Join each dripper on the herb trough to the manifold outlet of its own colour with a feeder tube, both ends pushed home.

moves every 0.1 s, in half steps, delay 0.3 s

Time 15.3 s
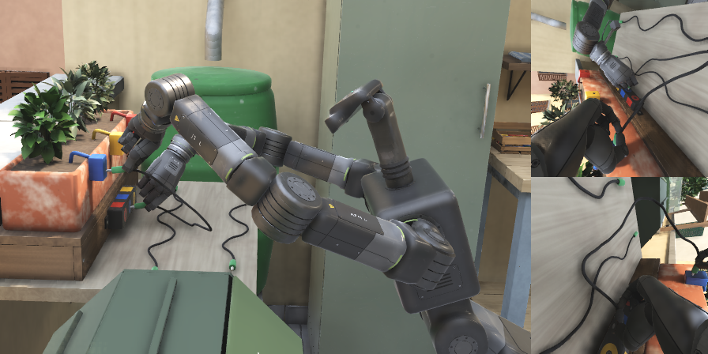C517 R434637626437577510501514401000t518537604i519552606m506545563r489543556l478542551e504620702 L433602581439579490498486401000t519463605i520448606m506455562r490457556l478459551e511600529

Le498496506
Rt501517494i503485492
hold
hold
hold
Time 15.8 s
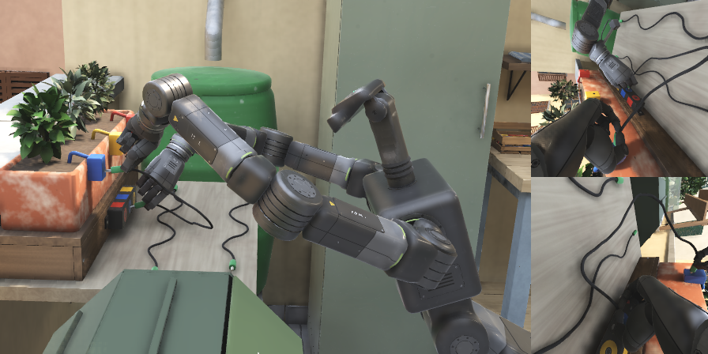C517 R434637627437577510500513401000t518536603i520551605m506545563r489543556l478542551e504620702 L431603582439579490498486401000t519463604i520448606m506455562r490457556l478459551e510600530

hold
L468510488i502515492
Rt502517491 Lt501484493
hold
hold
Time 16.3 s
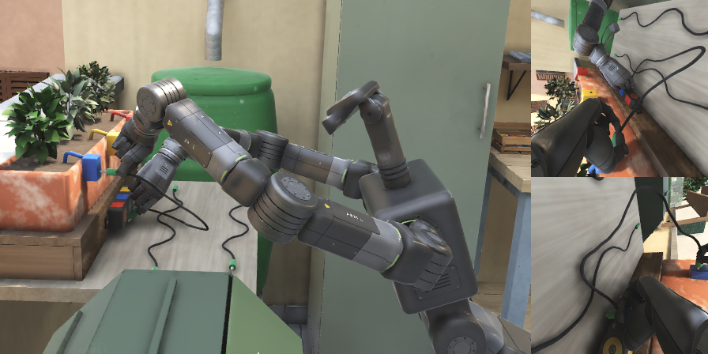C517 R429640628438578511499514401000t518537605i519551607m506545562r489543556l478542551e503620701 L429605581440579490499486401000t519463604i520448606m506455562r490457556l478459551e510600529

hold
hold
hold
hold
hold
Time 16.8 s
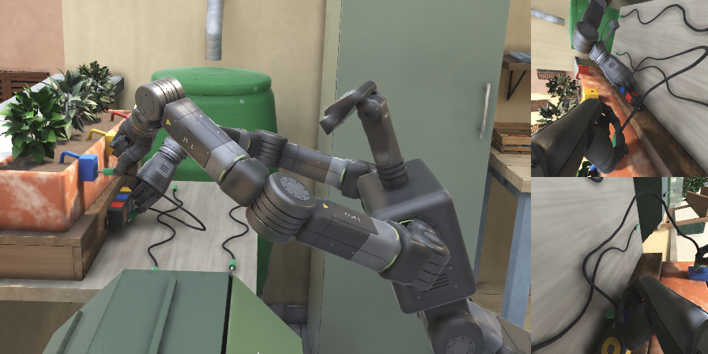C517 R429639628438578511499514401000t518537606i519551608m506545562r489543556l478542551e503620702 L428604580440579489499486401000t519463605i520448607m506455562r490457556l478459551e510600529

hold
hold
hold
hold
hold
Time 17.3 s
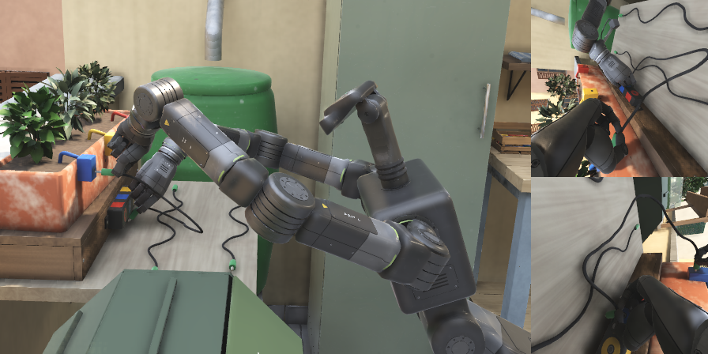C517 R429639628438578511499514401000t518537605i519551608m506545562r489543556l478542551e503620702 L427604580440579489499486401000t518463606i520448607m506455562r490457556l478459551e510600530

hold
R504502502 L494502498
R514498497 L499502497
R524494484497506501500i504484489 L503502497
R534488471492512503500 L510498498
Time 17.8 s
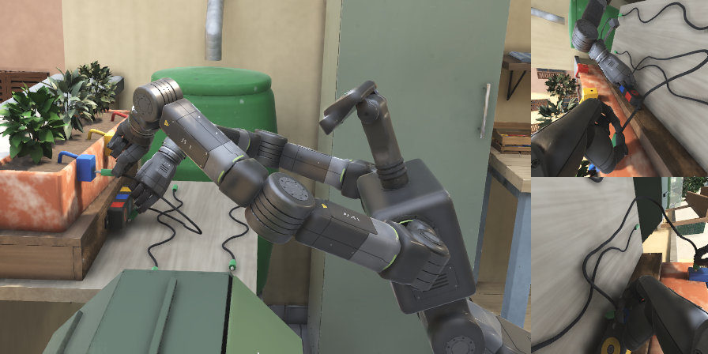C517 R430639628438577511499514401000t518537606i519551608m506545562r489543556l478542551e504620702 L427605580440579489499486401000t518463606i520448607m506455562r490457556l478459551e511600529

R536486461489516504500t502513493i503487491 L516494498500500500500i503515490
R530492456489518504500t501508496i502491494e498484488 L519494497
R525502452489518504500 L519494497500502500500t502483490
R521510455489518504500 L518494494500504500500
R523524462490516502500 L512492492501506503500
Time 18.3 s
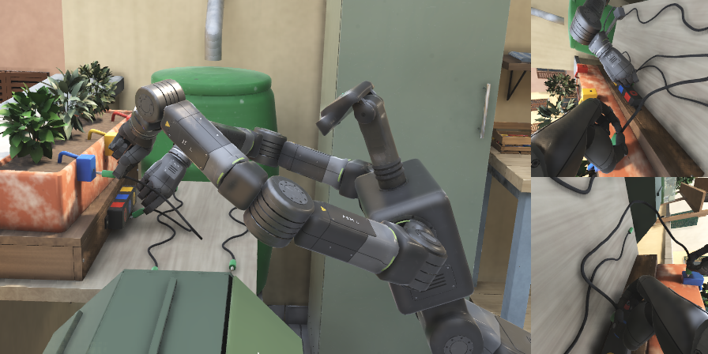C517 R436638619437577514487507401000t518537607i519551609m506545562r489543556l478542551e504617702 L430605580440579489499486401000t518463607i519449608m506455562r490457556l478459551e512600526

R520532474493512501500 L507492490501506503500
R515534485496506500500 L504494491
R511530494 L502494494500502500500
R509526499 L502494496
R506518501 L502496496
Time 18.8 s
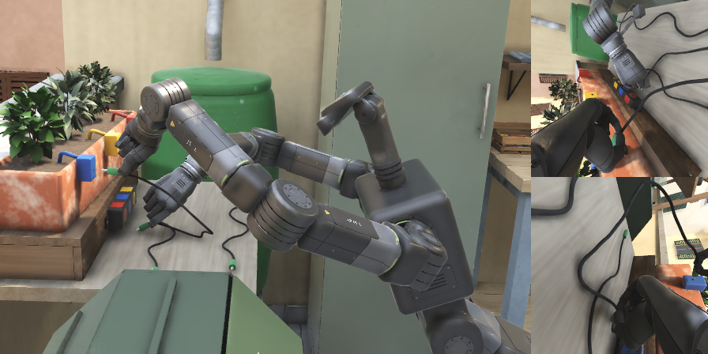C517 R441644611437576516476500403000t517537607i519551609m506545562r489543556l478542551e503619699 L432603577438578492496486401000t518463607i519448608m506455562r490457556l478459551e513600524

R504510502
hold
Rt501510495i502490493 L502498501
Rt502512494i503488492
Rt502513493i503487491 L501498503499502502500
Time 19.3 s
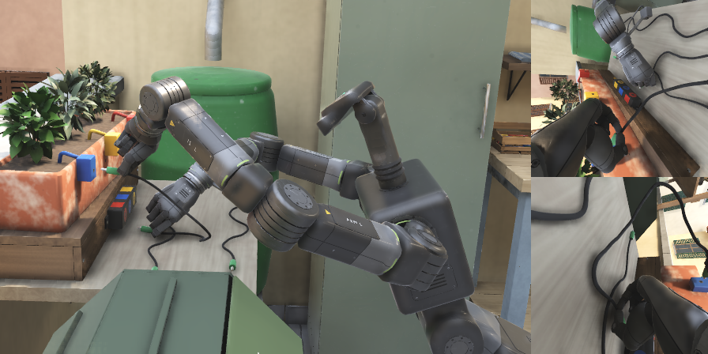C517 R442648611437577515476500403000t517537607i519552609m506545562r489543556l478542551e502621700 L432603576438578492495487401000t518463607i519448608m506455562r490457556l478459551e513600524

Rt502515492i503486490
Rt502516490i504484488 L502498501500500500500
Rt502517490
hold
R501502503500502500500t502516490
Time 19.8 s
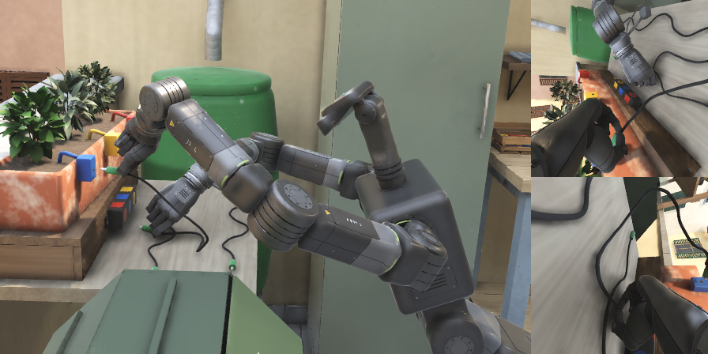C517 R442648611438577515476500403000t517538607i519552609m506545562r489543556l478542551e502621700 L431602577438578493495486401000t518463607i519448608m506455562r490457556l478459551e513600524

R501500503t501509494i502492493m500500502r500498502l500499501
Rt500497498i499506497m500499504r500499504l501498505
Rt500490500i498515499m500499510r500498509l501497506 Lt501486491i503513491
Rt500488501i498516500m500499506r500499505l501498507 Lt501488493i502511493
L504498502t501490494i502509494l500499500
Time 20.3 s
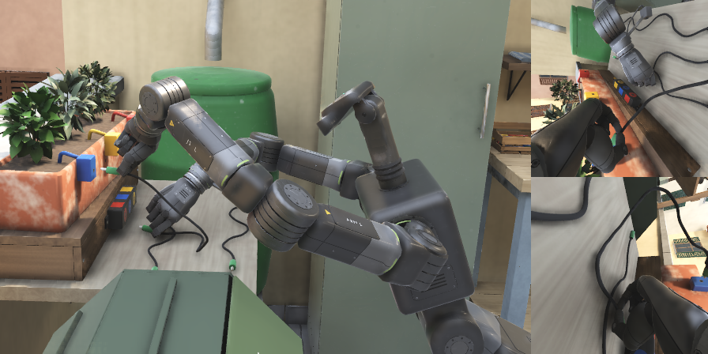C517 R442648611438577516475500403000t517538606i519553608m506545564r490542557l478541552e502621700 L431602576438578493495486401000t518463607i519448608m506455562r490457556l478459551e513600524

Rt500496500m500500502r500500502
Ri500501500m500500504
Ri500499500 Li502510494
Rr500500502 Lt501489494
R502496501
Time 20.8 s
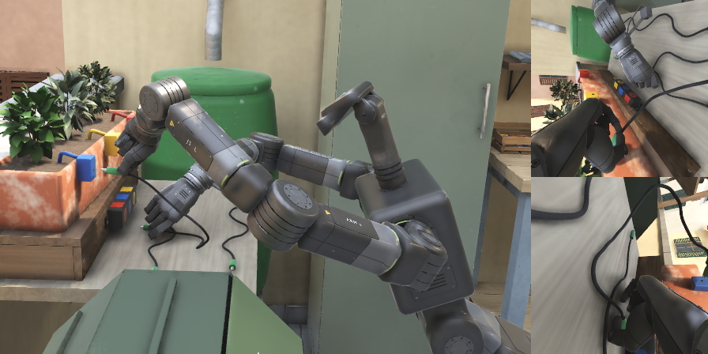C517 R442648611438577516475500403015t517526606i517568608m506543573r490541564l479539559e502621700 L431603577438578493495486401000t518463607i519448608m506455562r490456556l478458551e513600524

R502492501500506500500r500499501 Lt501488493i502511493
R500490500500514500500t500501500
R500490500499522502500
R499490502499528502500 Lt501487493
R499490502500528500500 Li502512492
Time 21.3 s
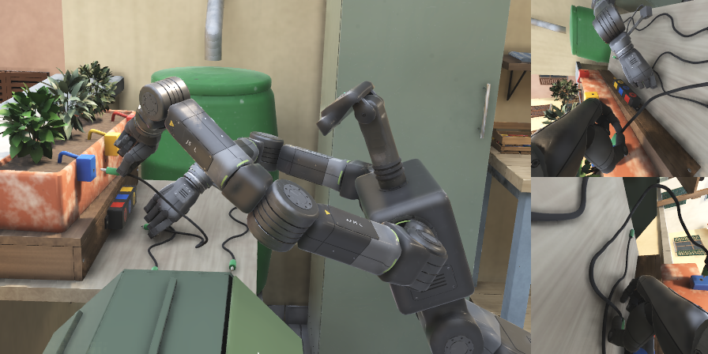C517 R442647612439577519471500404014t517526606i517568608m506544574r490540566l479539559e502620699 L431603577438578492495486401000t518463607i520449608m506455562r490456556l478458551e513600524

R497492501500524500500e495480472 Lt501487492
R497494501500518500500e497486481
R499496502500512500500 Lt502486492
Li503513491
Lt501486491
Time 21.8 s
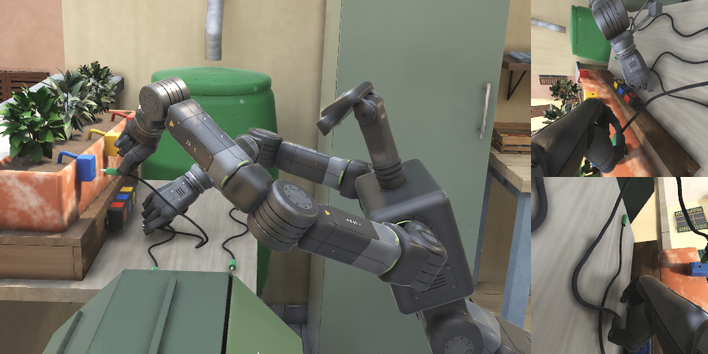C517 R441646612444577532450500413014t517527606i517568608m506544574r490540566l479539559e501616693 L431603576438578493495486401000t518463607i519448608m506455562r490456556l478458551e513600524

Lt501485491
hold
Li503514490
hold
Lt502484490
R503496503
Li503515489
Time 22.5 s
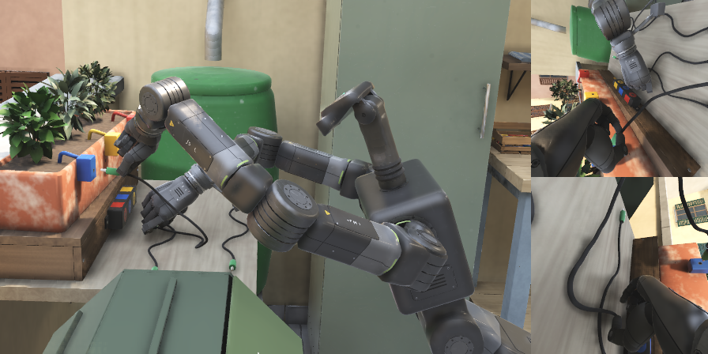C517 R441646612445577533449500414014t517527606i517568608m506544574r490540566l479539559e501616692 L431603577438578493495486401000t518463607i519448608m506455562r490456556l478458551e513600524

Lt502483490
R502498501
hold
Lt502483489
hold
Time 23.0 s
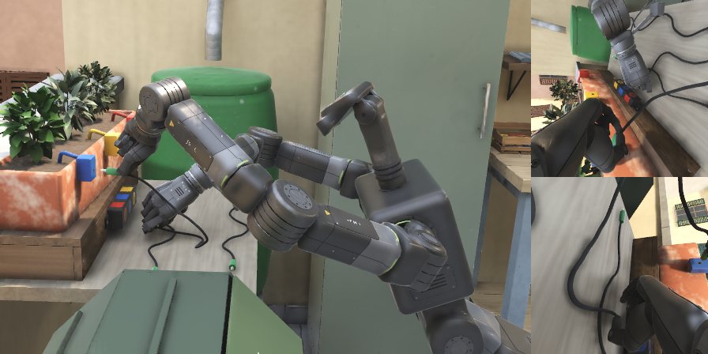C517 R441645613445577533449500414014t517527606i517568608m506544574r490540566l479539559e501616693 L431603577438578493495486401000t518463607i519448608m506455562r490456556l478458551e513600524

R504502502
R503510503
R503514508
R502512510
R501504509
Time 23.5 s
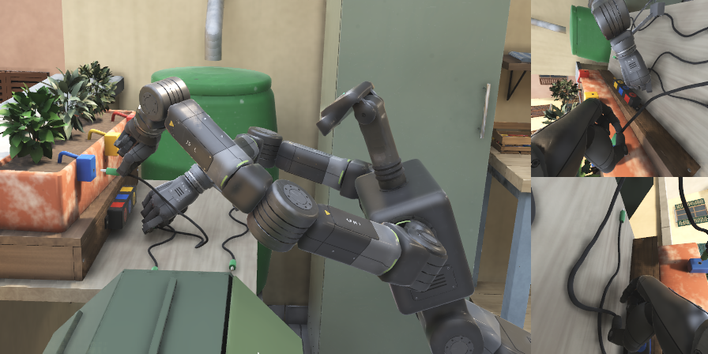C517 R441647613445577533449500414014t517527606i517568608m506544574r490540566l479539559e501616693 L431603576438578493495486401000t518463607i519448608m506455562r490456556l478458551e513600524

R497500507
R495500507
hold
R498500504t500499501
Ri500499500
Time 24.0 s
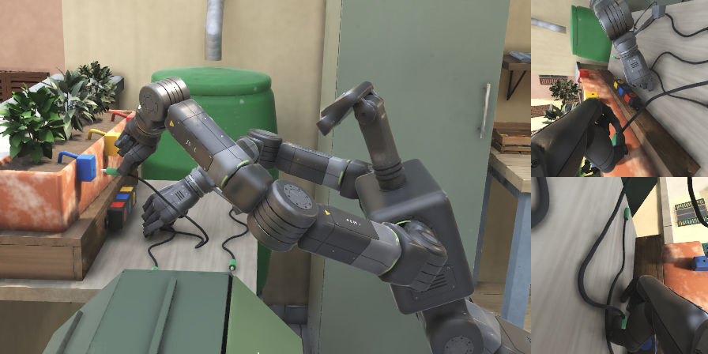C517 R440648614445577532449500414013t517527606i517567608m506544574r490540566l479539559e501618695 L431603576438578493495486401000t518463607i519448608m506455562r490456556l478458551e513600524

hold
hold
R504496506494502489500t500503500i500497500
R507492509487506479500t500504500i500495500
R509490510484506476500t500504500
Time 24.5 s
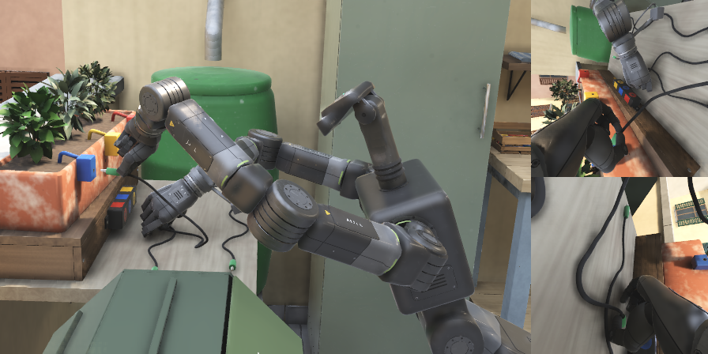C517 R440648615445577532449500414013t517527606i517567608m506544574r490540566l479539559e501618695 L431603576438578493495486401000t518463607i519448608m506455562r490456556l478458551e513600524

R508490508488506482500t500503500i500495500
R507492503494504489500t500502500i500495500
R504496500496502494500t500502500i500495500
Rt500502500i500495500
R501498503t500503500i500495500
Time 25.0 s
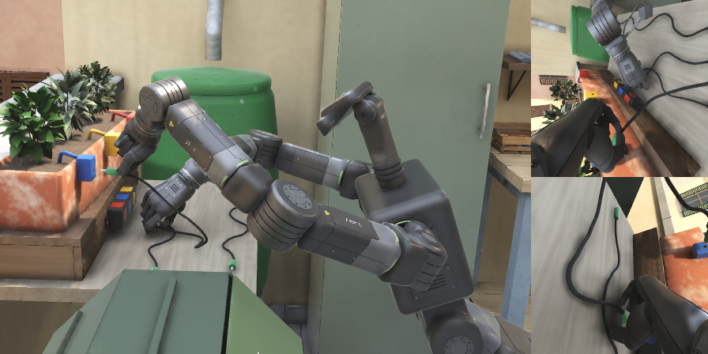C517 R442647616460588527445500416005t517532606i518561608m506544574r490540566l479539559e501618696 L431603577438578493495486401000t518463607i519448608m506455562r490456556l478458551e513600524

R501496503t500503500i500495500
Rt501503500i501495500
Rt500503500i501495499
Rt500504500i501495499
R504490502t500499499i501494498
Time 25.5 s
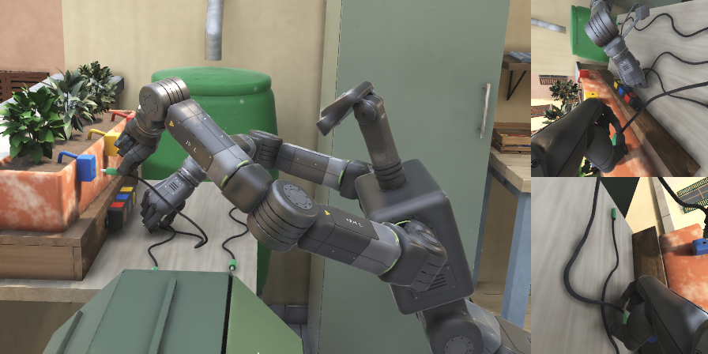C517 R442647616461588526445500416000t517535607i519554608m506544574r490540566l479539559e501618696 L431603577438578493495486401000t518463607i519448608m506455562r490456556l478458551e513600524

R505484504502498501500t500502498i500496498
R503478508503488503500t500507496i501493495m500500497r500501498l500501498
R503478512507480505500t501510496i502493495r500500497l501500497
R503478519508470506500m500500497l501501497
R503478523510466507500m500500497r500500497l501501497
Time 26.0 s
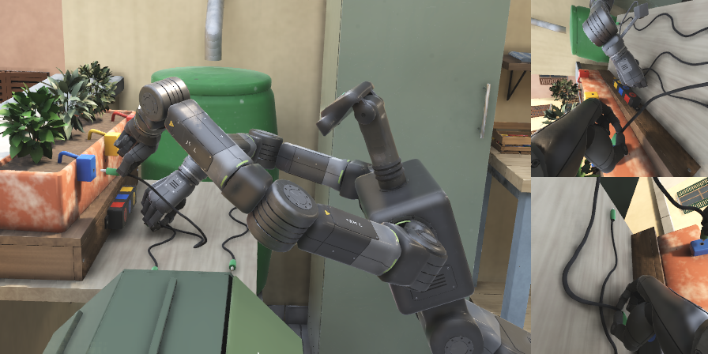C517 R442645616460588526446501416000t518534607i519551609m506544574r490540566l479539559e502617696 L431603576438578493495486401000t518463607i519448608m506455562r490456556l478458551e513600524

R503482529509464508500m500500497r500500497e513502532
R501486529509464508500t500508496m500500497l500500498
R498488530512462507500t500508496i496494496m500500497r500501497l500500498
R495492526512464507500t500509496m500500497l500500498
R493494521510468507500m500500497r500501497l500501498
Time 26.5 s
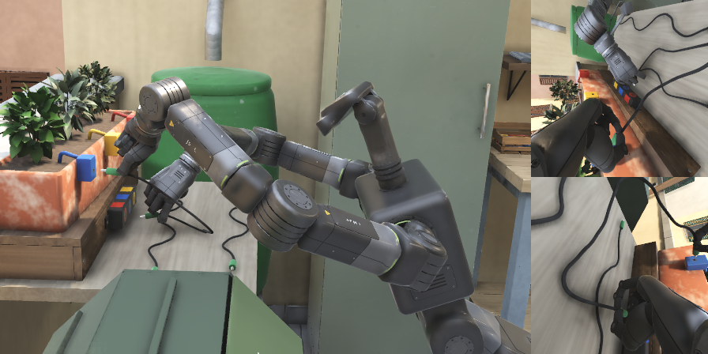C517 R442640622447582519475506403000t519537606i525550608m506544569r490540561l479540555e505618704 L431603577438578493495486401000t518463607i519448608m506455562r490456556l478458551e513600524

R494498515507476505500i497492495m500500497r500501497l500501498
R494498508505484504500t500509495
R494498504504490502500t500510495i498491494m500501498l500501499
R497498503t500508496i500492495r500501499l500501499
Rt500507496m500501499
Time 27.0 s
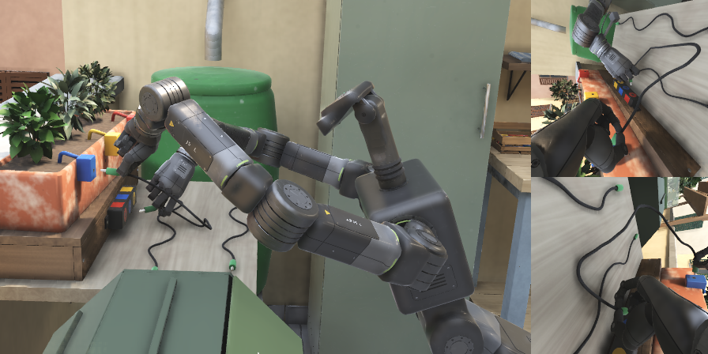C517 R440639627439578511499513401000t518537606i521551608m506544564r490542557l478541552e506620707 L431603577438578492495486401000t518463607i519448608m506455562r490456556l478458551e513600524

hold
Ri502493495
hold
Rt500508496i502492495
hold
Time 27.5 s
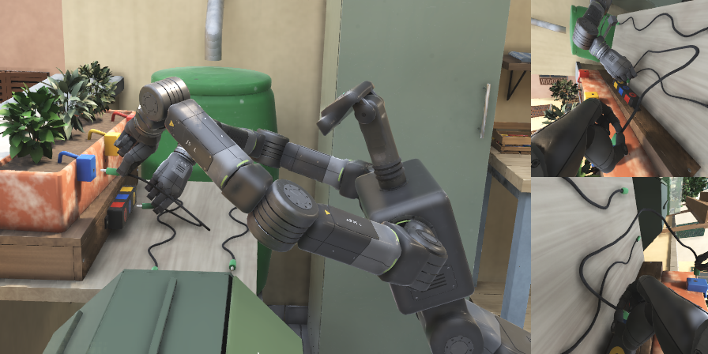C517 R439639627439578510501514401000t518537606i519551608m507545563r490543556l478542551e506620707 L431603577438578492495486401000t518463607i519448608m506455562r490456556l478458551e513600524

hold
hold
Rt500509496
R500498500500502500500i502491494 L502496501499498497500
R490502502501512498500 L495494502499494491500
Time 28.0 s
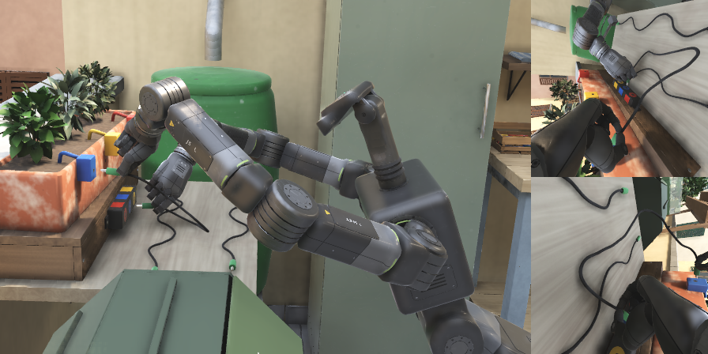C517 R439639627439578510501514401000t518537606i519551608m507545563r490543556l478542551e506620707 L431603577438578492495486401000t518463607i519448608m506455562r490456556l478458551e513600524

R482504506499518497500t500510495i502490494 L488494503498492488500
R483502504499514497500 L487496505499496491500
R487498501 L488498503
R488496497i502489493 L488498502
R489498495t500511494 L487500499
